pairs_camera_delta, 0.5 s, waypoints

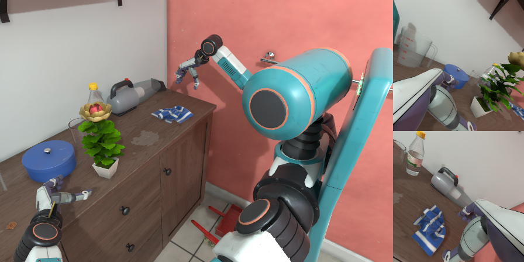R -46 -214 1191, -6 83 56, -84 -34 42, 80, tips 15 0 122, 22 95 122, 4 95 123, -13 96 119, -28 94 102. L -350 155 742, 35 -18 92, 91 29 -29, 90, tips 15 5 122, 21 -99 121, 4 -100 123, -13 -101 119, -28 -98 100. Camera 659, 6 -83 -56

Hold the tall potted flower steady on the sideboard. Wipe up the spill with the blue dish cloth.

R: position x=+7 y=-3 z=-7 rotation rx=-0.3 ry=+0.1 rz=-0.1 thumb thumb_x=+0 thumb_y=+1 thumb_z=+1 index index_x=+0 index_y=+0 index_z=+0 middle middle_x=+0 middle_y=+0 middle_z=+0 ring ring_x=+0 ring_y=+0 ring_z=+0 little little_x=+0 little_y=+0 little_z=+0 | L: position x=+0 y=-3 z=-11 rotation rx=+0.1 ry=+0.2 rz=+0.0 thumb thumb_x=+0 thumb_y=+0 thumb_z=+0 index index_x=+0 index_y=+0 index_z=+0 middle middle_x=+0 middle_y=+0 middle_z=+0 ring ring_x=+0 ring_y=+0 ring_z=+0 little little_x=-1 little_y=+0 little_z=+0
